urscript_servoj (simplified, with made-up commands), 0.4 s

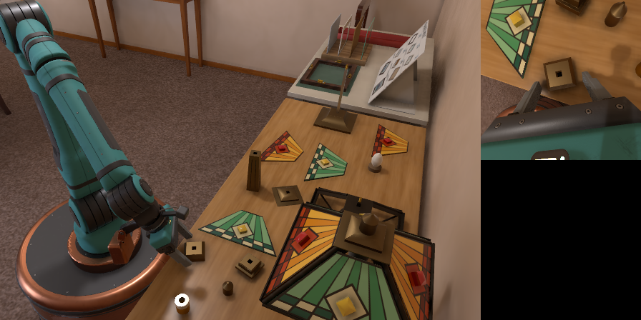R joints 6 -15 139 36 43 102, 504 41 23, 35 37 -86, 73 -68 0, 80. Base. Camera 1016 -321 809, -52 58 -62, 74 67 1
servoj([0.1098, -0.2679, 2.4303, 0.6355, 0.7449, 1.7877])
rq_move(70)
set_base([0.000, 0.000, 0.0000])

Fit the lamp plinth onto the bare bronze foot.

servoj([0.1104, -0.2611, 2.4375, 0.6535, 0.7349, 1.7692])
rq_move(162)
